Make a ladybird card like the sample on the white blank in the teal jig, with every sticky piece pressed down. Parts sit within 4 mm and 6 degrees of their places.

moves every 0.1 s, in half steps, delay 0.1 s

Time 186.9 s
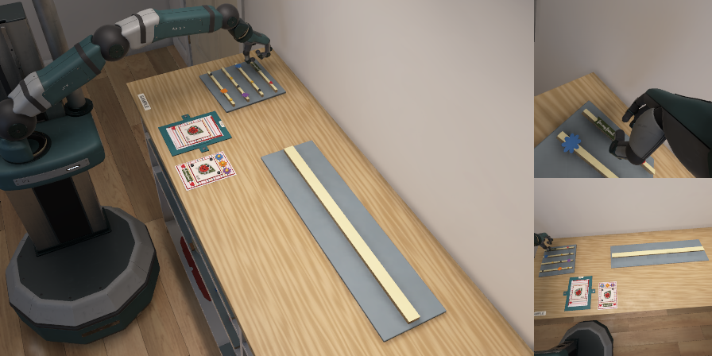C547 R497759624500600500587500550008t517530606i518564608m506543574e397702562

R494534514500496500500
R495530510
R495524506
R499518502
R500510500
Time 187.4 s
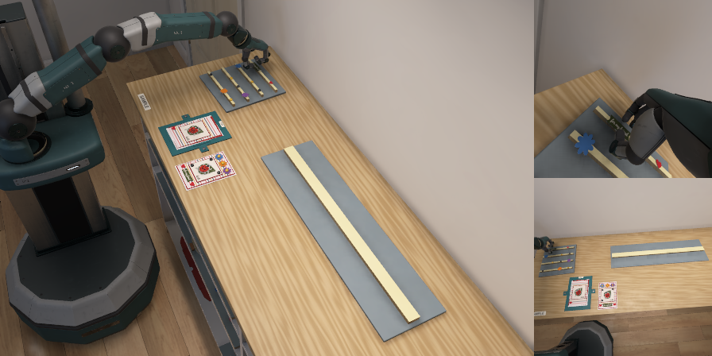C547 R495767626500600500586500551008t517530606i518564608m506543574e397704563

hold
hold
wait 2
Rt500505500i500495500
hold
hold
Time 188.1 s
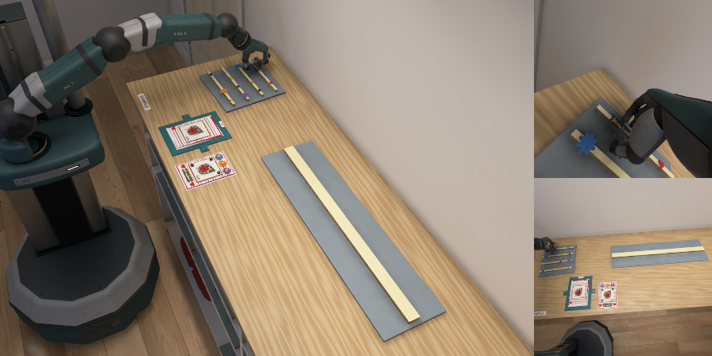C547 R495767626500600500586500551004t517533607i518561608m506543574e397704563

Rt501500500i500499500
Rt500499499i500498499m500500499
Rm500500497
Rt500501499i501497499
Rm500500497
Rm500500497
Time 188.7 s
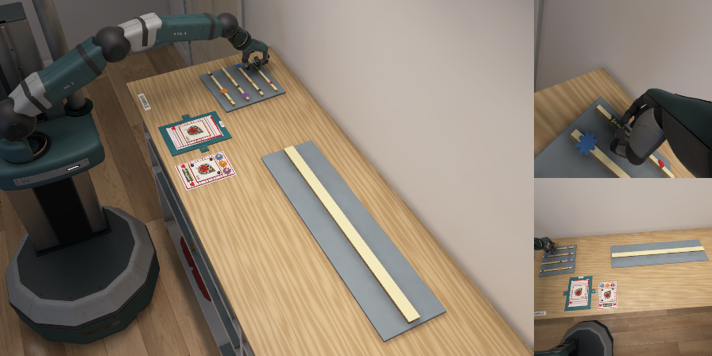C547 R495767626500600500586500551004t518532606i519559608m506543571e397704563

Rt500502499
R498496499
R498476499
R493456496
R477456484
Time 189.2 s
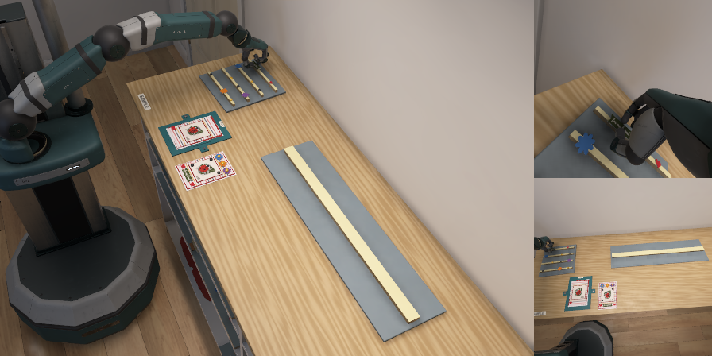C547 R495762626500600500586500551003t518533606i519559608m506543569e396701562

R455470467500500500500
R437484454
R421496444500502500500
R414500442
R414502440
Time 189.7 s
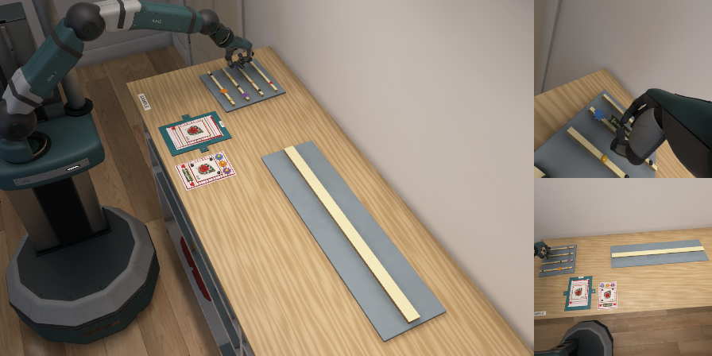C547 R478758614501600501586499550003t518533606i519559608m506543569e382677553

R414502442
R414502440499502502500
R414500440
R416502441499502502500
R416502441499502502500
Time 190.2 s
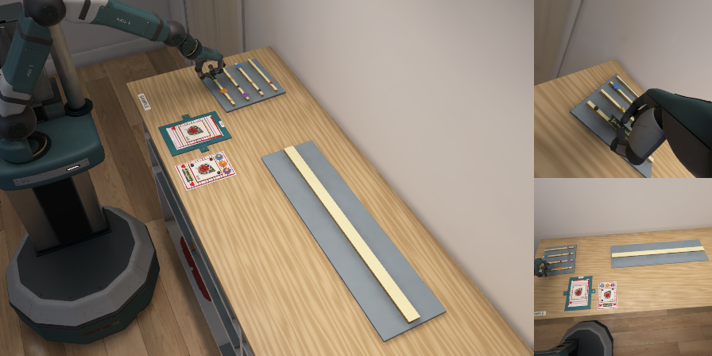C547 R455759598501600500587499549003t518533606i519559608m506543569e365662542

R416502441
R416500441499502502500
R416500441499504502500
R419502442
R424502445498502501500
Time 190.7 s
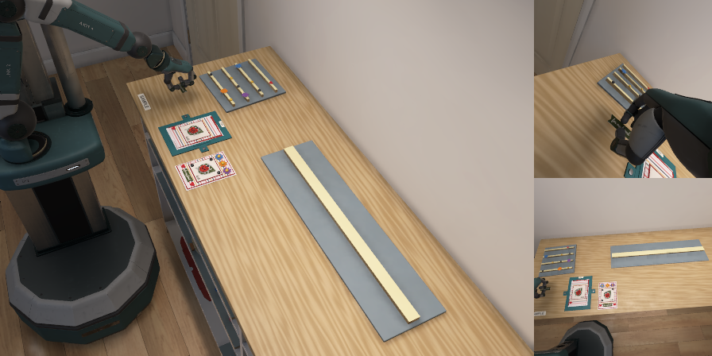C547 R433759582501600500588499547003t518533606i519559608m506543569e346654531

R437500454498502501500
R450500463
R471500479499502502500
hold
hold
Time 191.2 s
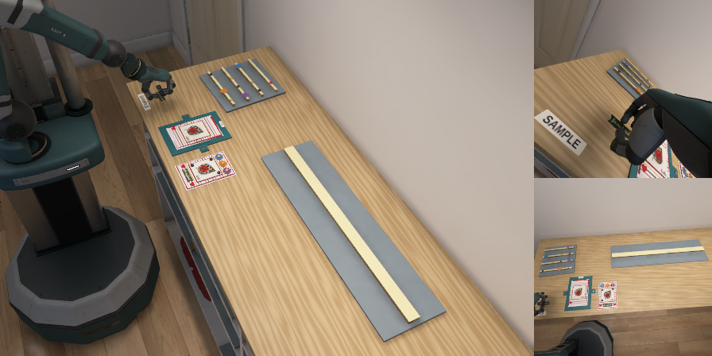C547 R422759574500600500589500546003t518533606i519559608m506543569e335653526

hold
R500500500 B501500500
B509500500
B523500500
B538500500
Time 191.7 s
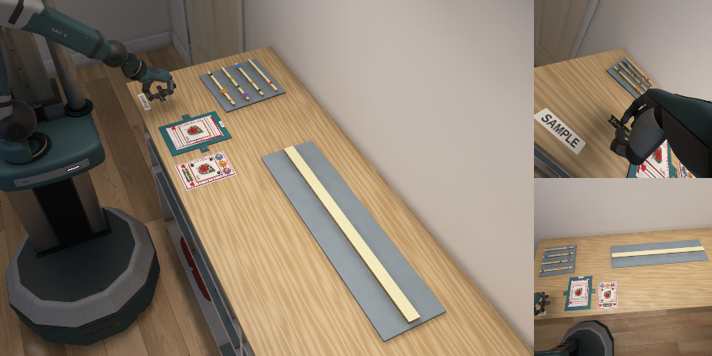C547 R423759571500600499589500546003t518533606i519559608m506543569e337653522

B549500500
B555500501
B554500501
B549500500
B538500500
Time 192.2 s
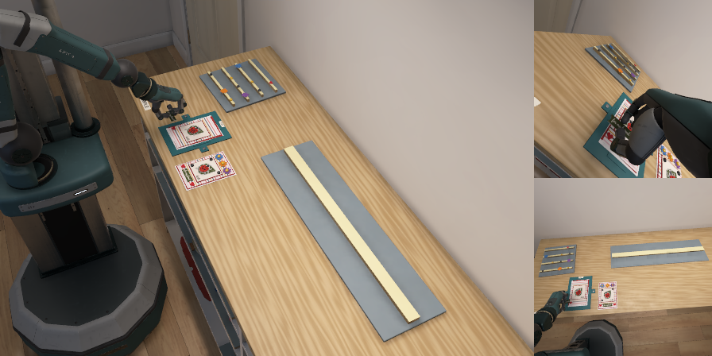C547 R435759546500600500589500546003t518533606i519559608m506543569e349653498

B523500500
hold
hold
hold
hold
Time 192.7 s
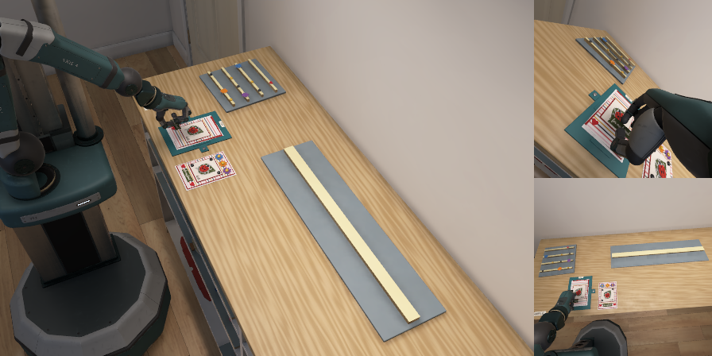C547 R437759541500600500589500546003t518533606i519559608m506543569e351653492

hold
hold
R499520498
R499538496500502500500
R501540496
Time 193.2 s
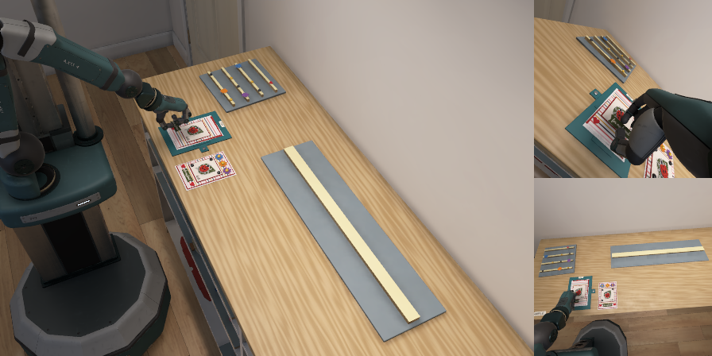C547 R437763541500600500589500546003t518533606i519559608m506543569e354653494

R499532498
R499526498
R500520500
R500512500
Rt501501499i500498499
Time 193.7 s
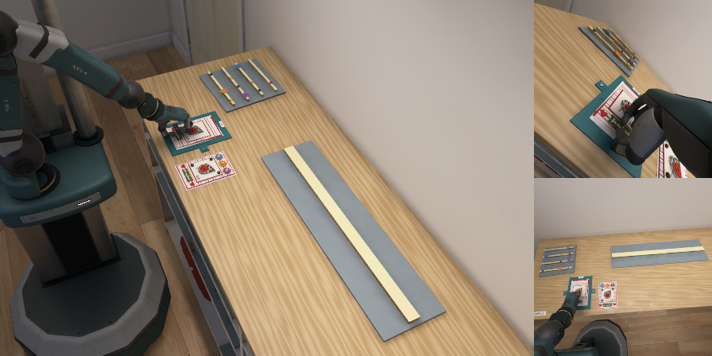C547 R437769540500600500589500545003t518533606i519559608m506543569e358654496

Rt500501500i500499500
Rt500499500i500501500
Rt499497500i500503500
hold
Rt500499500m500500502
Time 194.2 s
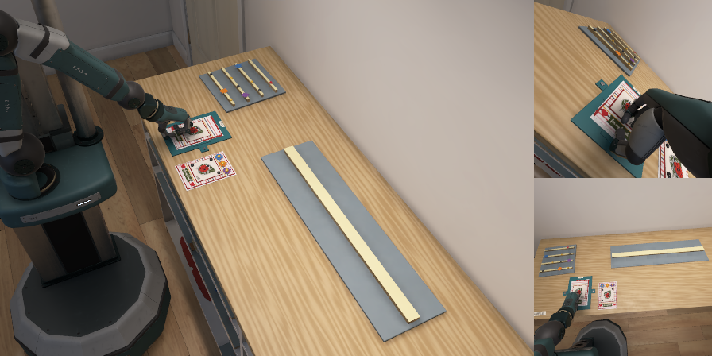C547 R437769540500600500589500545007t518530606i519562608m506543569e358654496

Ri499501500m500500504
Rm500500504
Rm500500503
R500498500m500500502
R500496500
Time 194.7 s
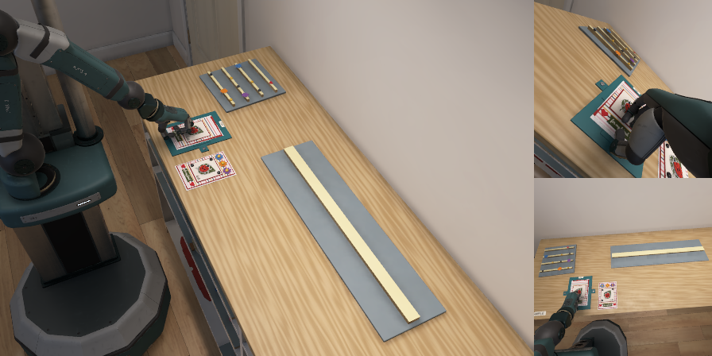C547 R437769540500600500589500545007t518531606i518563608m506543573e358654496

hold
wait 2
Rt500501500i500498499
R498500499t500502499i500497499m500500498
R495500497t500505500i501495500m500500501
R495500497i501495500
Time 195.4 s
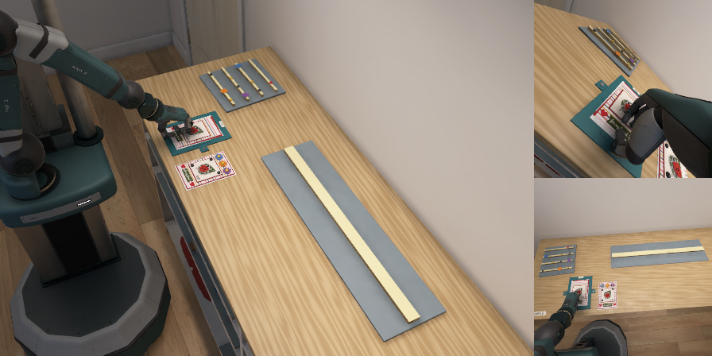C547 R437769540500600500589500545004t518533606i518560608m506543573e358653496

R495500497i501495500
R495500497t500502500i500495500
R495504497i500495500
R498508499t500498500i500495500
R500510500t500500499i500498499m500501499
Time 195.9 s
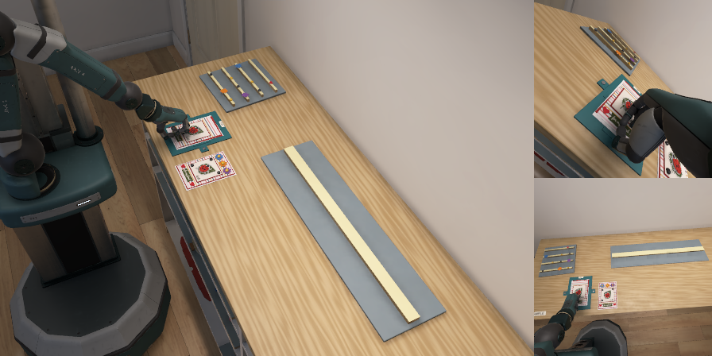C547 R436770540500600500589500545000t518536606i519553608m506543574e357653495

R500510500t500501499i500498499m500500497
Rt500502499m500500497
R498506499500500500500
R495506497t500501500i500501501
Rt500500501i499504502m500500501
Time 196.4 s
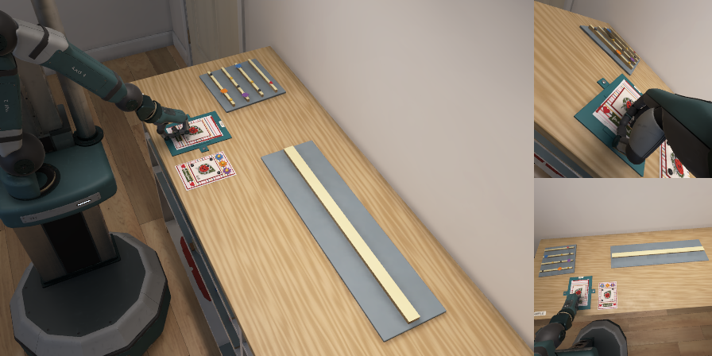C547 R436770540501600500589499545000t518537605i519551606m506543571e358654496

R495506497i499506502m500500502
Ri499506502
Ri499506502m500500502
Ri499506503
Rt500498500i499508503
R500496500i498509504
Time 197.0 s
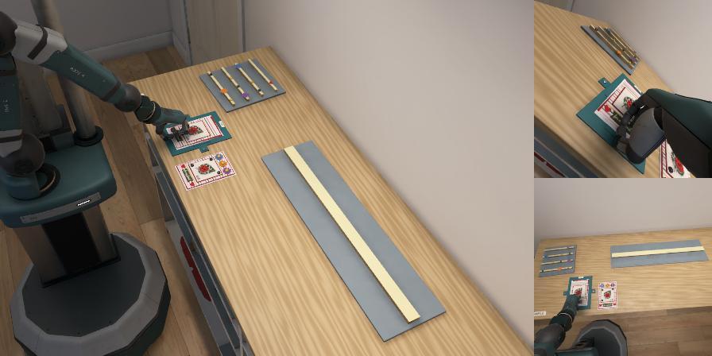C547 R435770540501600500589499545000t518537606i519555606m507543574e358653496

R502484499499500502500i498509504
R513464502
R529448506500502500500t500496501i500503500
R558460512500504500500i500499499
R584480517500506500500t500497500i500498498
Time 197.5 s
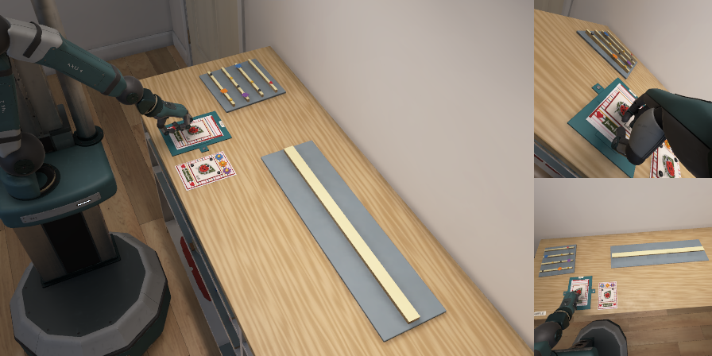C547 R440762541500600500590500544005t518533607i517565609m507543574e356653495

R600494521500506500500i500498499
R600496521500504500500
R598496522499504498500
R600496521499504498500
R600496521499504498500
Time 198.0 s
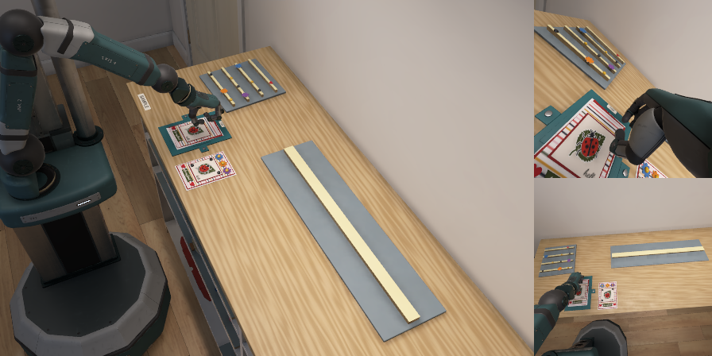C547 R465760547499600500591501540007t518531606i518563608m507543574e376659503

R599496519501504498500
R598496522501504498500
R600496521
R600496521500504500500
R600496521
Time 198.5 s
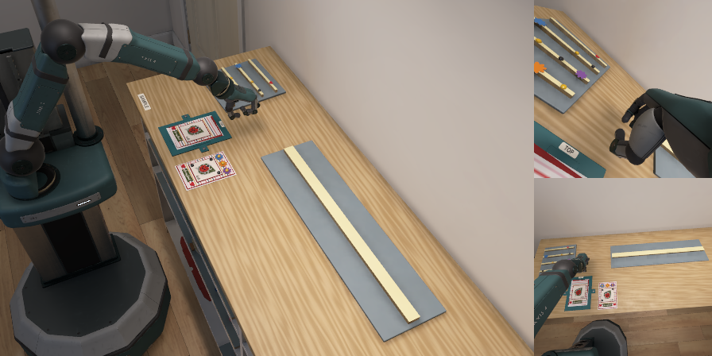C547 R492759552499600499593501538007t518531606i518563608m507543574e395671509

R598496522501502498500
R598496522501502498500
R593496521501502498500
R589498520501502498500
R578496517
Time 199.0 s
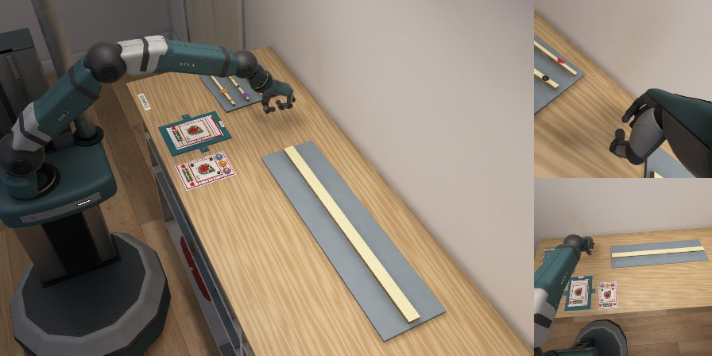C547 R518759558499600499594501535007t518531606i518563608m507543574e413692515

R562496513
R535496506
hold
hold
hold
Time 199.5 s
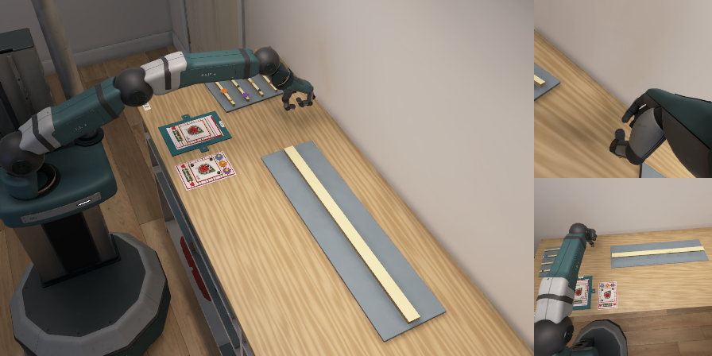C547 R528758561499600500594501535007t518531606i518563608m507543574e420705517

hold
R500498500
B504500498
B516500495
R501500498 B529500492
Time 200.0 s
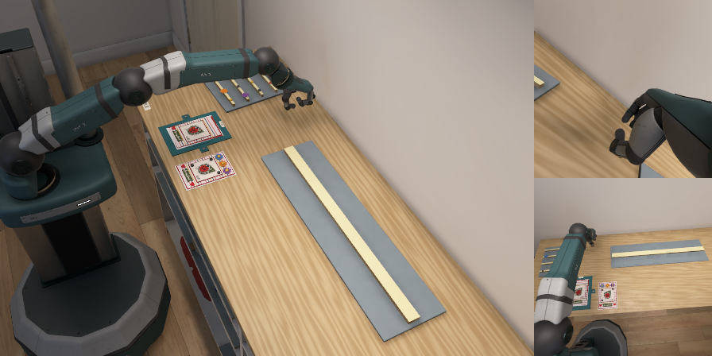C547 R529758559500600499594500535007t518531606i518563608m507543574e421705514

B533500490
B524500492
R497498505500500500500 B510500499
B501500514
B499500533
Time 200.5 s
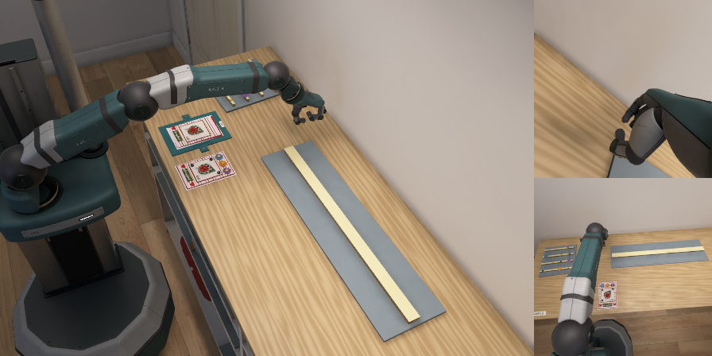C547 R535758545500600500595500533007t518531606i518563608m507543574e425705504

R500500500 B499500550
R499500502 B500500560
B500500565
B500500563
B500500554
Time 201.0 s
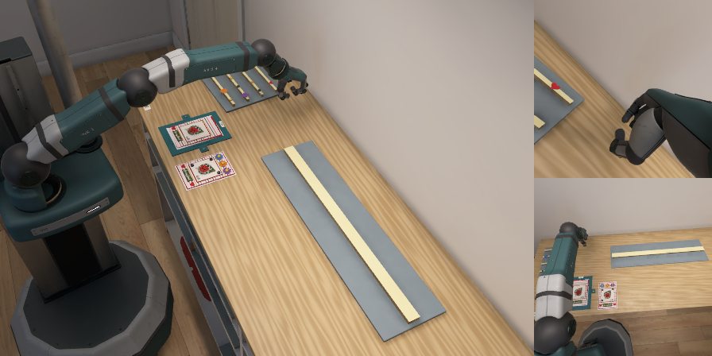C547 R520758583500600500586500551007t518531606i518563608m507543574e420705521

B500500539
R501498498 B500500521
R501498498
R501500498
hold
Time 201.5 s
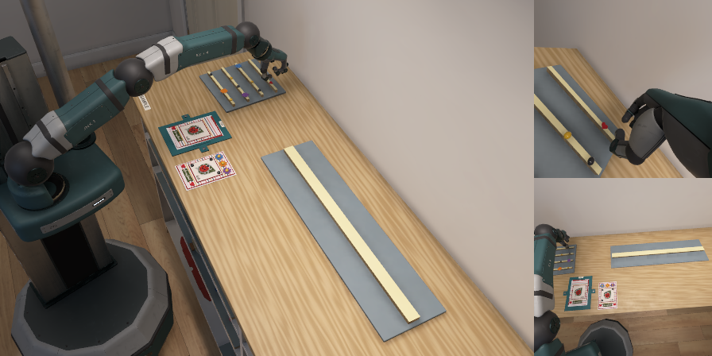C547 R511758599500600500581500559007t518531606i518563608m507543574e418705527

hold
R498502501
R494514508500498500500
R489526518
R487530520500498500500
